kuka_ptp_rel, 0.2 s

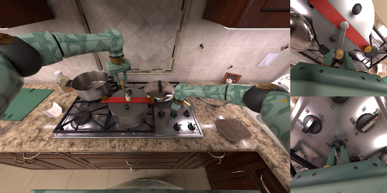R joints 83 28 -113 73 110 -72 7, 513 -201 35, 0 1 -100, -86 51 0, 13. L joints 107 17 -111 63 140 -98 99, 564 133 263, 0 0 -100, -45 89 0, 31. Torso joints 466. Base. Head 0 45. Camera 111 1 596, 71 0 -71, 0 -100 0

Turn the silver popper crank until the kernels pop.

R: GRIP(0.0)
L: PTP_REL {A1 -2.58, A2 -3.61, A3 4.26, A4 -4.82, A5 -1.34, A6 -3.41, A7 -14.95}
